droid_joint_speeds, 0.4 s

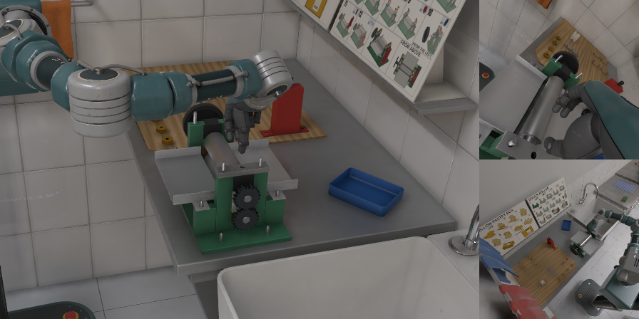R joints 117 77 -118 92 132 -78 -78, 457 -334 1051, 1 1 -100, 5 100 1, 38, tips 15 20 124, 24 73 125, 6 73 125, -10 40 66, -22 39 60. Torso joints 722. Base. Camera -12 -1479 1739, 33 79 -51, 93 -35 6

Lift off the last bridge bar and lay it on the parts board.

[-0.16, 0.06, -0.02, -0.16, 0.00, 0.01, -0.27, 0.60, 0.000, 0.000, 0.000, 0.000, 0.000, 0.000, 0.000, 0.000, 0.000, 0.000, 0.000, 0.000, 0.000, 0.000, 0.000, 0.001, 0.000, 0.000, 0.000]
